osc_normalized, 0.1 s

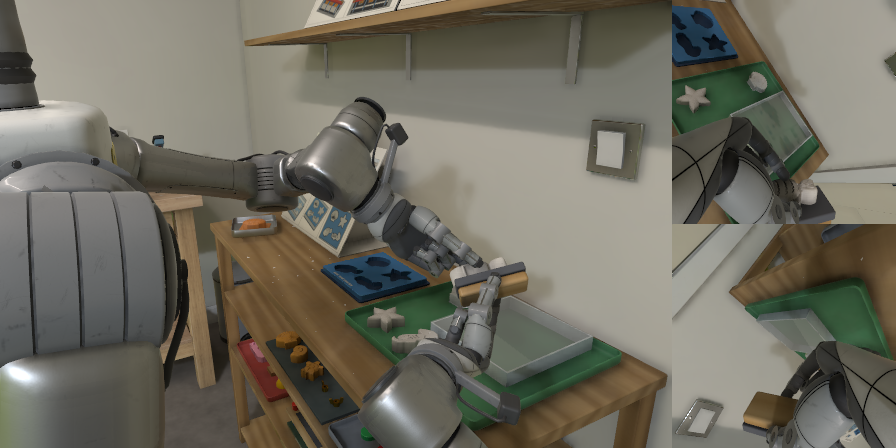R 538 -175 188, 76 26 59, 50 34 -79, 19, tips 15 28 133, 15 77 135, 7 49 68, -11 46 61. L 545 -130 213, 38 -83 -41, -57 -56 60, 15, tips 15 -28 133, 17 -71 135, 7 -48 68, -11 -47 60. Base. Camera 55 -554 480, 51 80 -31, 83 -55 -4

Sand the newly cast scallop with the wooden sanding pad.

[0.001, -0.003, -0.001, 0.000, 0.000, 0.000, 0.92, 0.000, 0.000, 0.000, 0.000, 0.000, 0.000, 0.000, 0.000, 0.000, 0.000, 0.000, 0.000, 0.060, -0.037, 0.020, 0.000, 0.000, 0.000, 0.99, 0.000, 0.000, 0.000, 0.000, 0.000, 0.000, 0.000, 0.000, 0.000, 0.000, 0.000, 0.000, 0.000, 0.000, 0.000]
